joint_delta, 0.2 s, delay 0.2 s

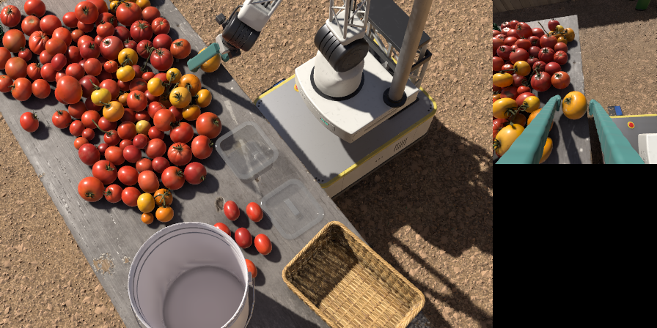R joints 4 -4 142 -44 44 130, 475 -226 44, 8 -49 -87, -98 14 -17, 96. Torso joints 159. Camera 974 955 1895, -18 -38 -91, -82 56 -7

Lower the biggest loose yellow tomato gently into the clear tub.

R500499501498498502477
